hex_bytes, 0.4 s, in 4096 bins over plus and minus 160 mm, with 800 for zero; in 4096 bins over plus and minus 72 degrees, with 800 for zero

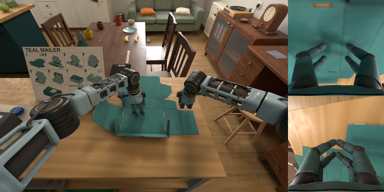R 215 546 460, 6 95 31, -2 31 -95, 0, tips 19 -6 131, 19 7 131, -19 5 131, -19 -7 131. L -21 573 443, 19 98 -1, 4 1 100, 47, tips 19 32 131, 19 -31 131, -19 -33 131, -19 33 131. Base. Head 0 47. Camera 595, 0 73 68, 100 0 0

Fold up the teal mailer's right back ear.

7D78418F380C7FA7FEFFF80080080080080080080080E80780080080080080080080080080084E800800800800800800800800800800800800800800800800800
